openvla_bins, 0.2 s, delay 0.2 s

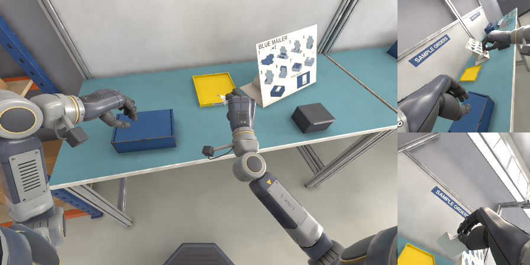R 103 -108 580, -3 -47 88, -2 -88 -47, 0, tips 14 43 123, 23 52 125, 6 52 124, -10 43 55, -22 42 51. L -195 -34 493, 18 39 90, -55 80 -24, 10, tips 15 -34 125, 21 -59 125, 4 -60 125, -12 -60 122, -28 -62 109. Base. Head 0 52. Camera 1535, 0 -62 -79

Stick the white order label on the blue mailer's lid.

105 134 124 129 129 129 0 128 128 128 128 128 128 128 128 128 128 128 128 128 128 128 128 128 128 128 128 128 26 128 128 128 128 128 128 128 128 128 128 128 128 128 128 128 128 128 128 128 128
